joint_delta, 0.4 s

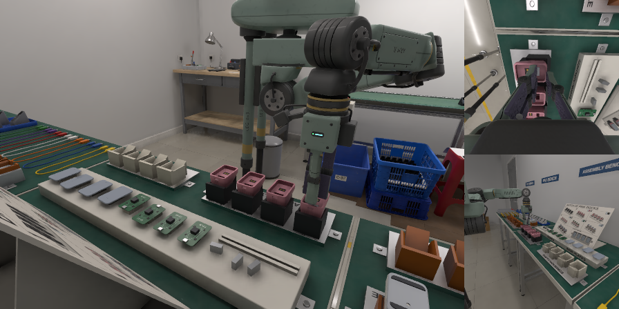R joints -77 109 78 111 68 94 65, 642 132 67, 0 0 -100, 98 -21 0, 16. Torso joints 618. Base. Camera 1068 118 309, -87 -29 -39, -32 95 1

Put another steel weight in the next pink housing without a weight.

R656518558335507499206500 B500500500
